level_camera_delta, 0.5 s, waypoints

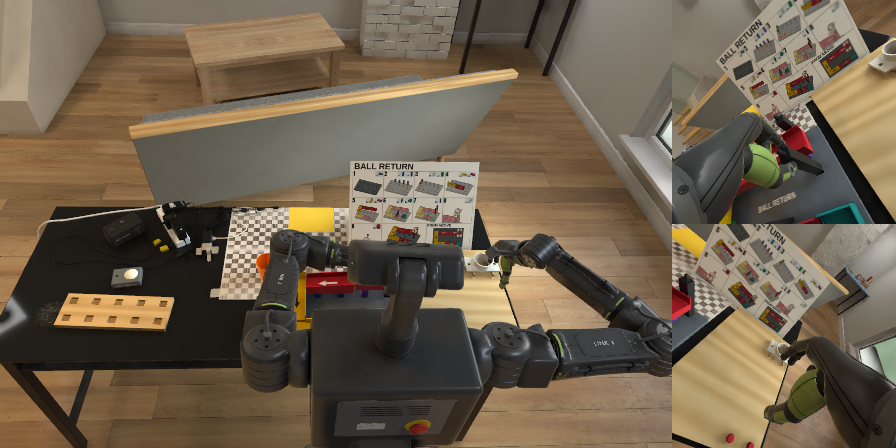R 489 1026 850, 0 100 -2, -3 2 100, 72, tips 15 3 125, 24 91 125, 6 90 125, -10 40 66, -21 39 60. L 227 1096 869, -1 100 4, 10 4 -99, 7, tips 16 -31 124, 15 -61 126, 6 -45 63, -11 -43 56, -22 -41 51. Base. Camera 1247, 3 71 70, 100 -5 0

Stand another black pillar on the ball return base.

R500500500500500500501t500500500i500501500m500500500r500500499l500500500 L500507500500500500493t500486496i502514495m500500500r500500500l500500500 B500500500
